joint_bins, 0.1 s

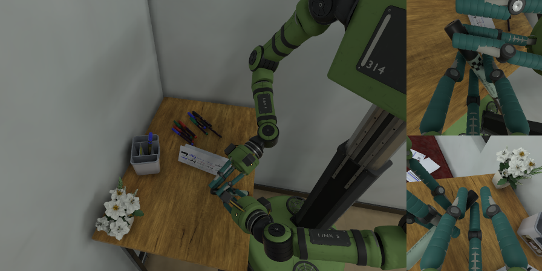R joints -4 41 -55 109 -59 -47 -145, 437 -158 176, 93 11 -34, 35 -47 81, 21. L joints 28 8 -56 62 -84 49 -29, 406 -139 139, -8 -89 -46, -54 -35 77, 26. Torso joints 908. Camera 664 133 799, -37 -57 -73, -84 55 -1

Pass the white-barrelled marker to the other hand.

128 128 128 128 128 128 128 96 128 128 128 128 128 128 128 0 128
